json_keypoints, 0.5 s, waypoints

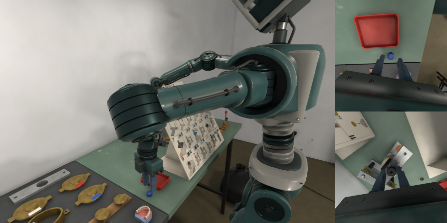R 564 -39 133, -1 -1 -100, -95 30 1, 30. L 333 314 45, -1 0 -100, -97 26 1, 35. Base. Camera -37 729 510, 54 -78 -32, -82 -57 -1
{"right": {"points": [565.3, -38.1, 252.8, 588.2, -46.8, 132.7, 540.4, -31.5, 133.0]}, "left": {"points": [334.6, 313.8, 164.6, 306.1, 321.2, 45.0, 359.5, 306.8, 44.2]}, "base": [0.0, 0.0, 0.000]}

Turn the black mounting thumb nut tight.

{"right": {"points": [564.8, -37.5, 255.4, 589.1, -40.7, 135.3, 539.1, -37.2, 135.6]}, "left": {"points": [334.1, 314.0, 164.5, 305.7, 321.3, 44.9, 359.1, 307.0, 44.1]}, "base": [0.1, 0.0, 0.000]}
